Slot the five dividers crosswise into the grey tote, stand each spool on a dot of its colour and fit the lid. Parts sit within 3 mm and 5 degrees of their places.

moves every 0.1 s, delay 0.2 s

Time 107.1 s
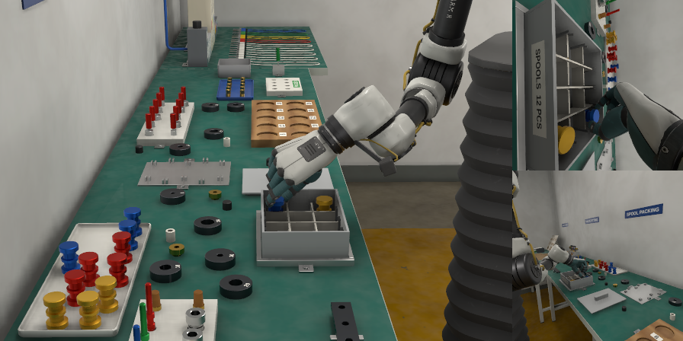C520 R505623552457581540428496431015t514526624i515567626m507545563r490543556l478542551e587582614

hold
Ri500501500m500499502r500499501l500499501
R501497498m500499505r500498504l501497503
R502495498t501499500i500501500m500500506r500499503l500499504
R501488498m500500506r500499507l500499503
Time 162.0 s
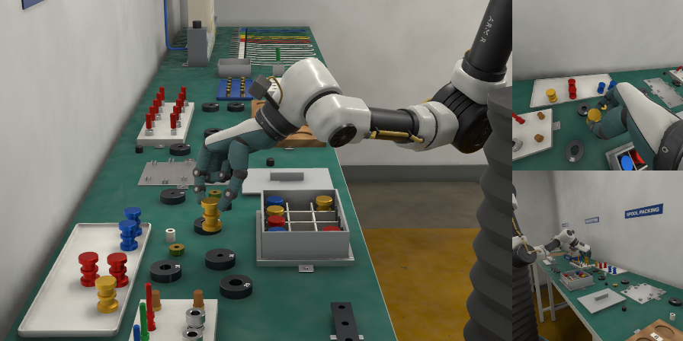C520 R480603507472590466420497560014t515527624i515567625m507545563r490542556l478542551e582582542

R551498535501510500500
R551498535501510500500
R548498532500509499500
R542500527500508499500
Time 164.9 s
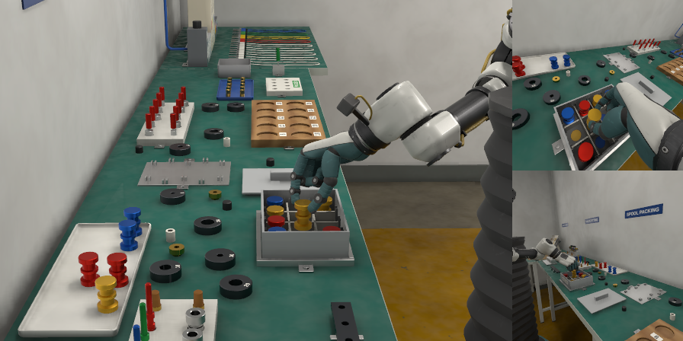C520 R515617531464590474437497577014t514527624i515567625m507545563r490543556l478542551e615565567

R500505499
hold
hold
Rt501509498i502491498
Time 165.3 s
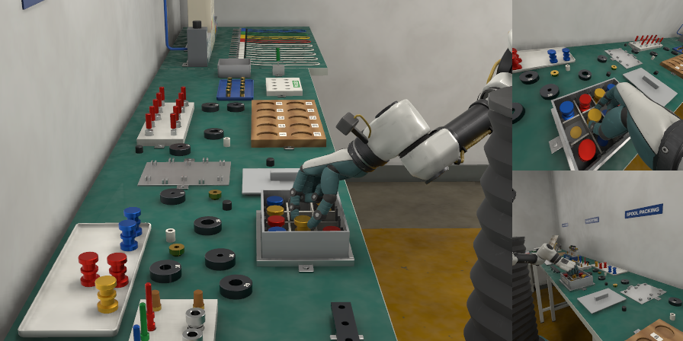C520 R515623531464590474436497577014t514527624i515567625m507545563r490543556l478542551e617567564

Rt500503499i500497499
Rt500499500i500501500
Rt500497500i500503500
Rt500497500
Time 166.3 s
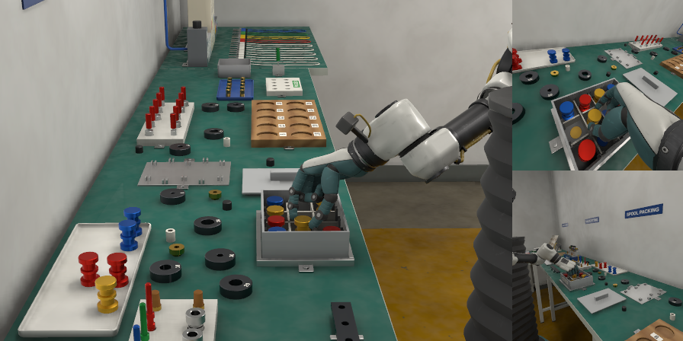C520 R515622531464590474437497577019t514524624i515570626m507544565r490542558l478541553e616567564

R470482487505484496500m500501504r500500502l501499503
R465490485506482495500r500500502
R463496484506481495500r500500502
R463496484507481495500r500500502l500500501
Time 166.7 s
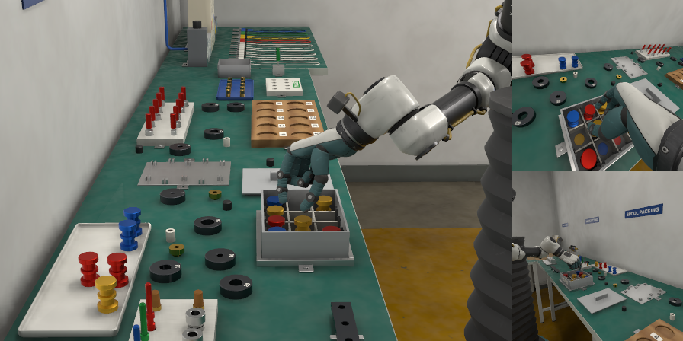C520 R509613529470591473428497569019t515523624i515571626m507543573r490541563l479539557e606563572

R463497484507480496500l500500501
R464497484507480497500
R464498484507480497500
R464497484508480497500
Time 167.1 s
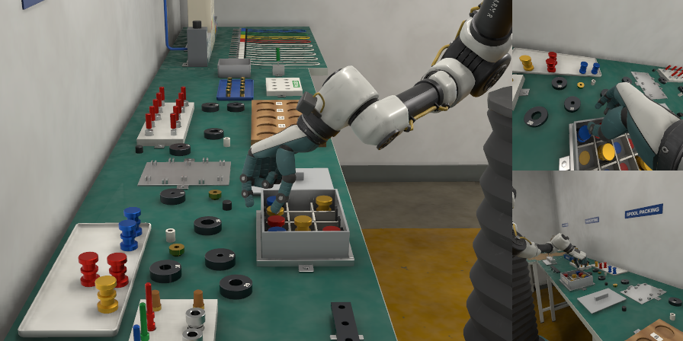C520 R496613524483595475413497549019t515523624i515571626m507543574r490541566l479539559e591565571

R464497483508480498500
R465497484508480499500
R465497484508480499500
R465497484508480500500
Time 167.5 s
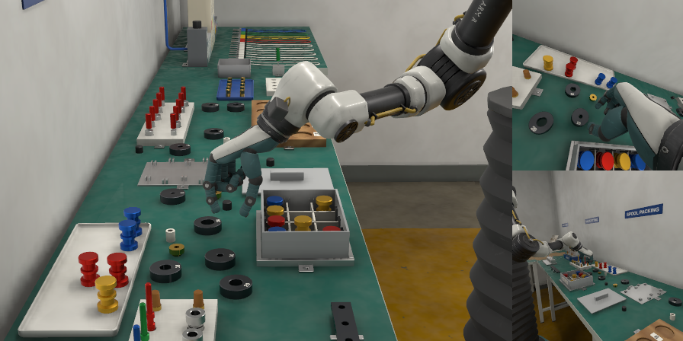C520 R482612519493598481403498524019t515523624i515571626m507543574r490541566l479539559e579570564

R465497483508480500500
R465498484508481501500
R465497484509481502500
R466498484508480502500
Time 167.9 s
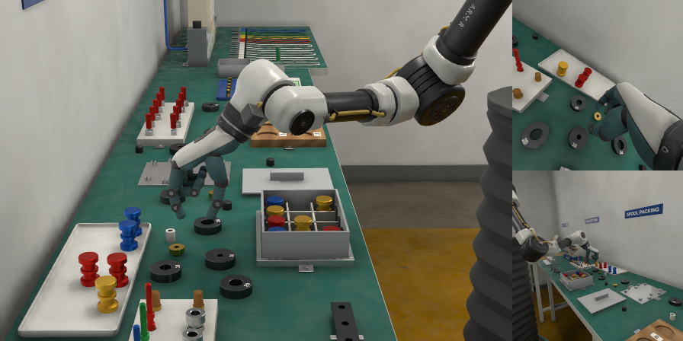C520 R469612513498599489400497498019t515523624i515571626m507543574r490541566l479539559e568574553

R467497484508480503500
R467497484508480503500
R467497485508480504500
R466497484507480504500
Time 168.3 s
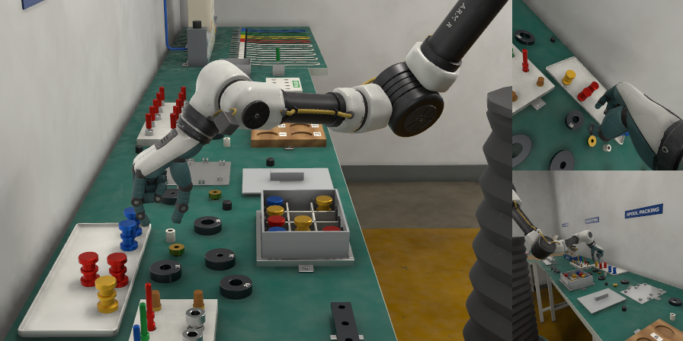C520 R456612508497600499404497473019t515523624i515571626m507543574r490541566l479539559e556574540

R467497485507480504500
R468497485507480505500
R470497486506482505500
R473499488505484505500
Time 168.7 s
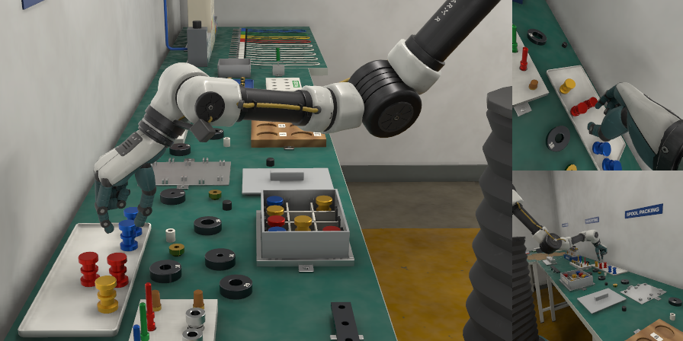C520 R443611502492599507414497449019t515523624i515571626m507543574r490541566l479539559e544570529

R481503491504488504500
R489507495503492503500
R497508497
R500505499
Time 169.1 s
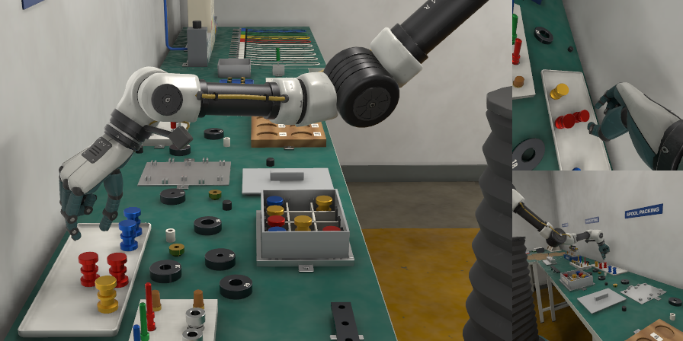C520 R431612498485598512427497432019t515523624i515571626m507543574r490541566l479539559e534563520

hold
R501499500
hold
hold
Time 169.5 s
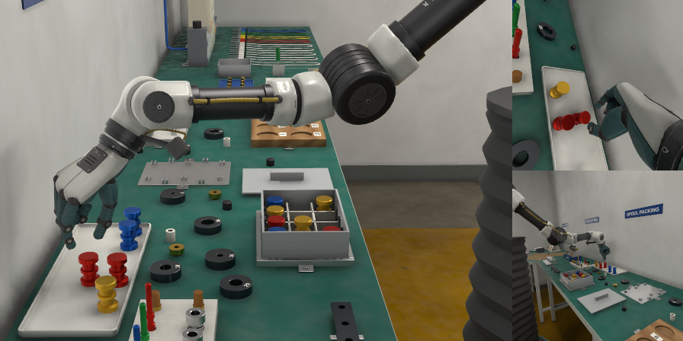C520 R430615498483598513429497429019t515523624i515571626m507543574r490541566l479539559e533562518

hold
hold
R502498500
R504497501
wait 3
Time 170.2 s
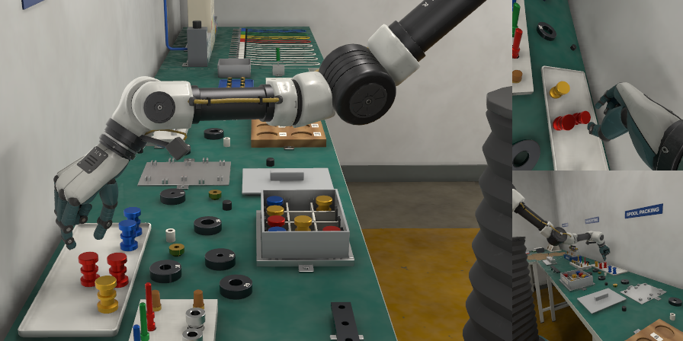C520 R430615498483598513429497429019t515523624i515571626m507543574r490541566l479539559e533562518

hold
R502506500t500496500i500503500
R502513500
R502519500
R501517500
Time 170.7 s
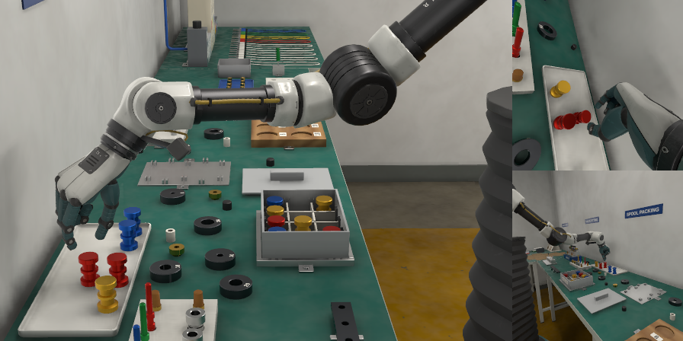C520 R431616498483598513429497429021t515522624i515572626m507543574r490541566l479539559e533562518

R501511500
R501504500
hold
hold
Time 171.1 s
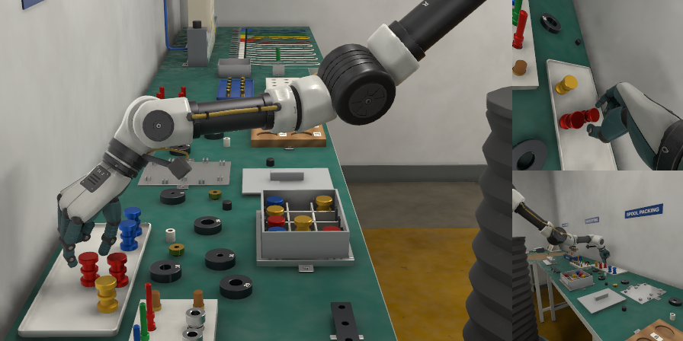C520 R431622498483598513429497429024t515520624i515574626m507544574r490541566l479539559e533561517

hold
Rt500505501i500494500
hold
Rt500505500i500494500
Rt500506500i500494500
Rt500506500i500494500
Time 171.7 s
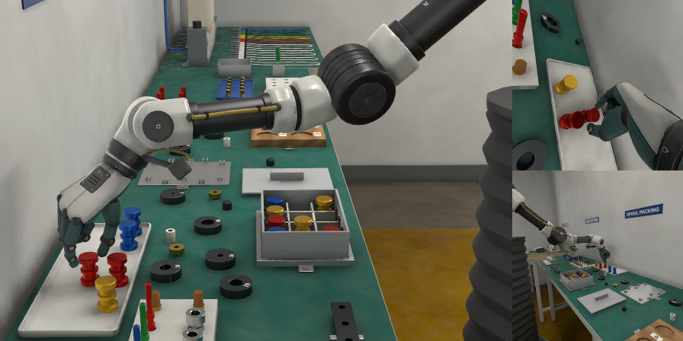C520 R431623498483598513429497429019t515523625i515570626m507544574r490541566l479539559e533561516

Rt500502499i500497499
Rt501506498i501493498m500500499r500500499l500500499
Rt501511497i502489497m500500497r500500497l500500497
R502493499t501513497i501489497l501500497
R502484499t501513497i501488497m500500497r500500497
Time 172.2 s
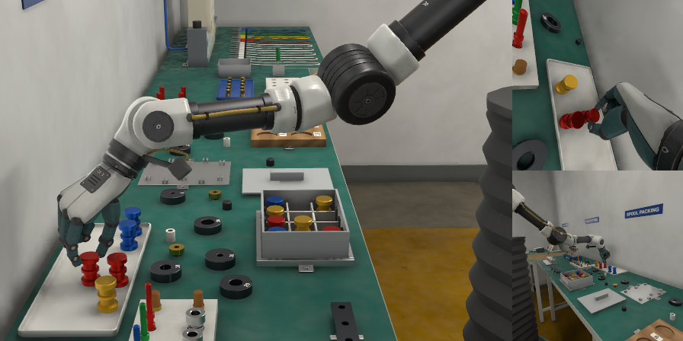C520 R431623498483598513429497429015t515525624i515566626m507544573r490541565l479539559e533561516

R502473500m500500497r500500497l501501497
R502463501m500500497
R509461503500503500500m500500497r500500497
R522466506500509500500m500500497r500500497l500500498
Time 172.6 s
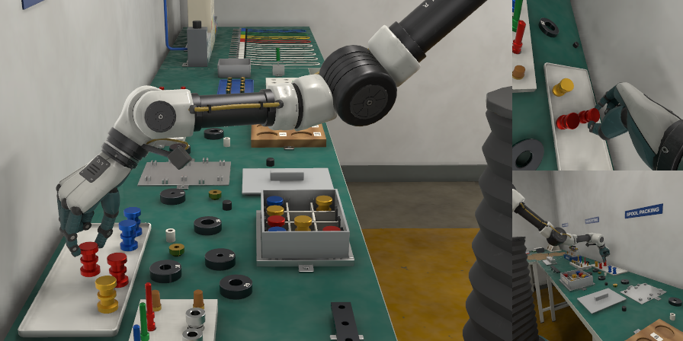C520 R431617498483598513429497429014t515526624i515566626m507544569r490541561l479539555e533562518

R537478510500515499500
R546487513500519500500m500500497r500501497l500501498
R550493514500520500500
R551496514500521500500
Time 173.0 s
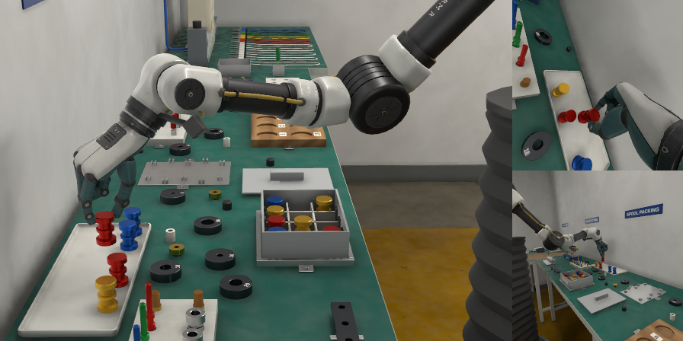C520 R439606501485598515421497439014t515526624i515566626m507544566r490541558l479540553e540568525

R550497514500521500500t500512497m500501498r499501499l500501499
R550497514500521500500
R550497514500521499500
R551497514500521499500
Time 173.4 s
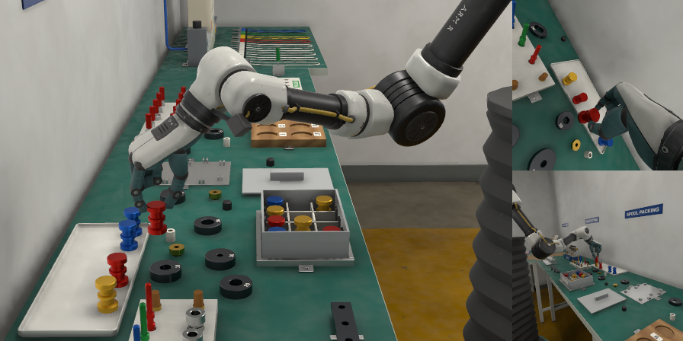C520 R458605507489598518407496462014t515526624i515566626m507544563r490542556l479541551e556576535

R551498515500522499500
R550498515501521500500
R550498515501521499500
R549498514501521499500
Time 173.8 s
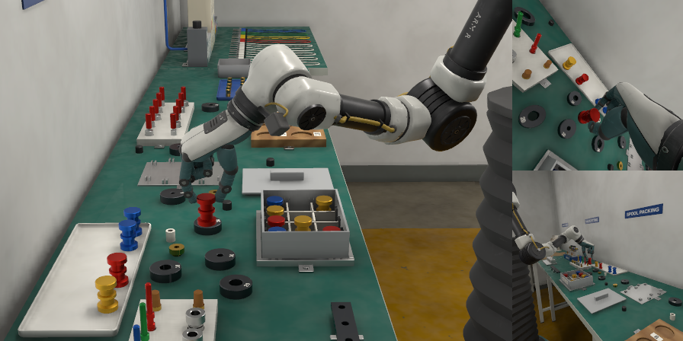C520 R477604512494598520401496489014t515526624i515566626m507545563r490542556l478542551e571580540

R549499514500521499500
R549500514500521500500
R543500512501519499500
R533500509501514499500
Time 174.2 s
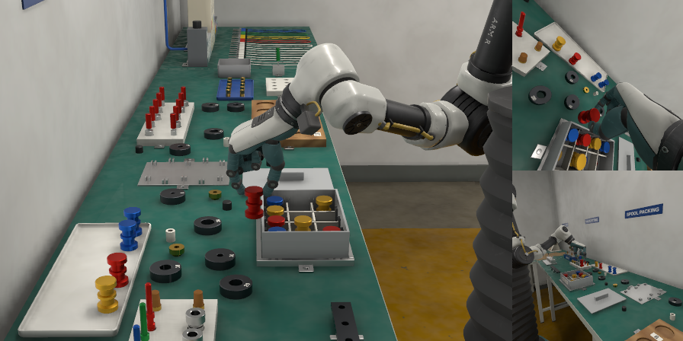C520 R496604518500598520401496516014t515526624i515566626m507545563r490542556l478542551e585583541

R520499505501509499500
hold
R502499499
hold
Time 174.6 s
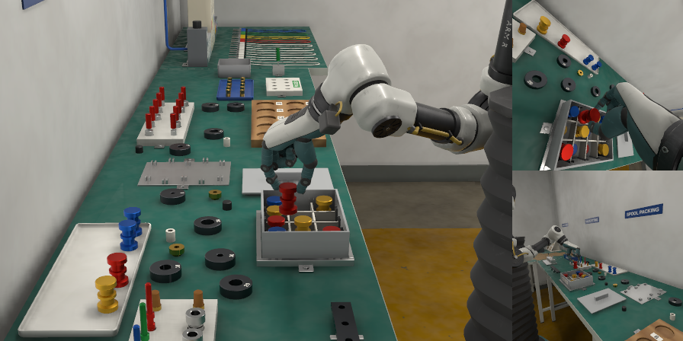C520 R508604522504598520406497533014t515526624i515566626m507545563r490542556l478542551e596584539

hold
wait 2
R499499498
R499500497
hold
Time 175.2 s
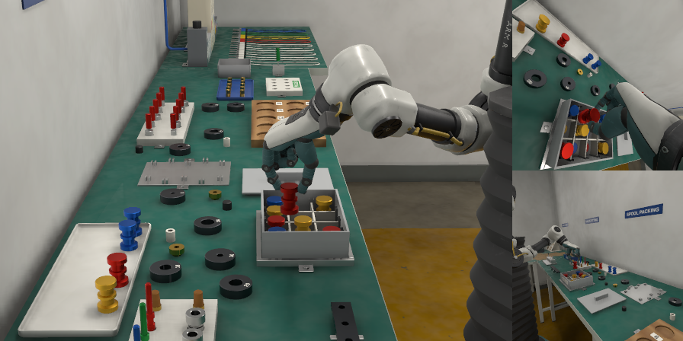C520 R508604522504598521406497533014t515526624i515566626m507545563r490542556l478542551e596584538

hold
hold
hold
B498496495
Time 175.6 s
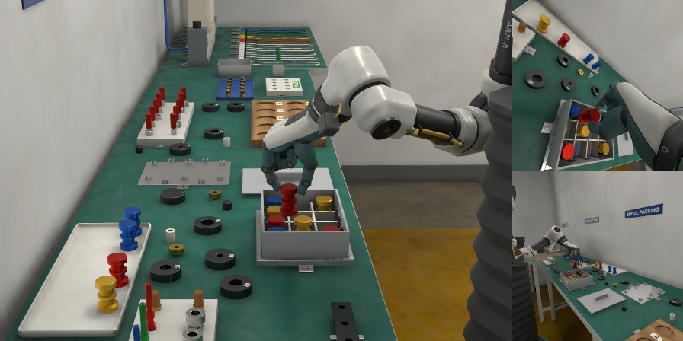C520 R507604521504598521406497533014t515526624i515566626m507545563r490542556l478542551e596584538

B494488485
B489478474
B485472467
R500499504499500500500 B484470465
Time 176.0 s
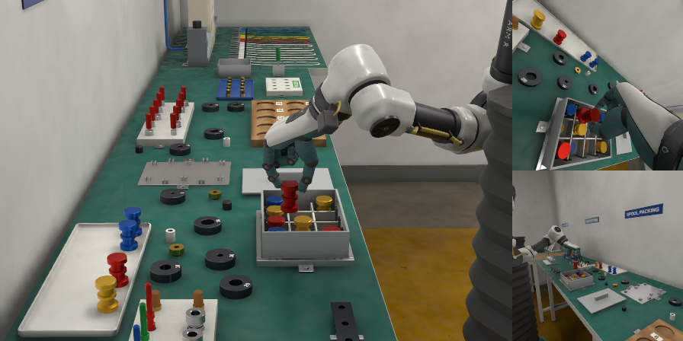C520 R508604526505598521406497535014t515526624i515566626m507545563r490542556l478542551e597584540

B486474468
B490480476
R501497494 B495491489
hold
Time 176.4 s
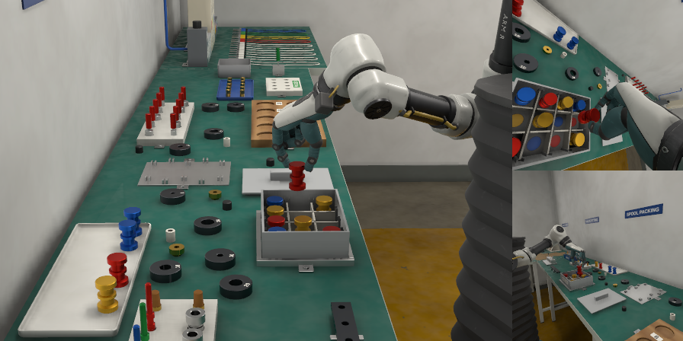C520 R513605552507598519410497544014t515526624i515566626m507545563r490542556l478542551e602584556

hold
hold
hold
hold
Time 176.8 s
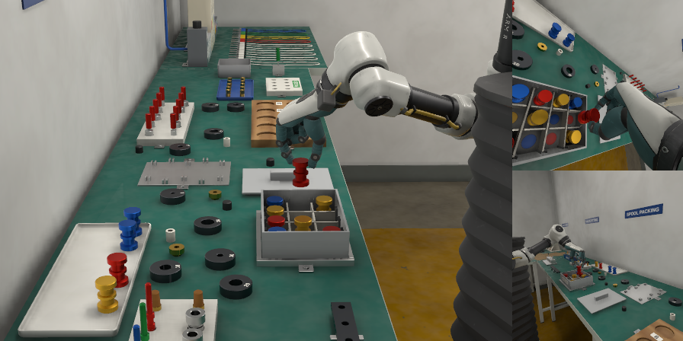C520 R514604552507598520411497545014t515526624i515566626m507545563r490542556l478542551e604584556

hold
hold
hold
hold
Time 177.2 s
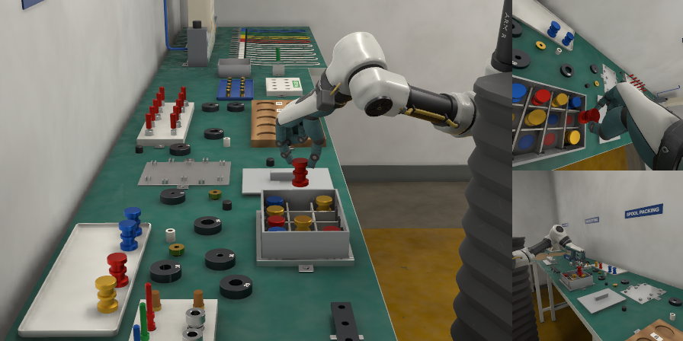C520 R514604553507598520411497545014t515526624i515566626m507545563r490542556l478542551e604584558

hold
hold
R500496500500501501500
R500494500500502502500
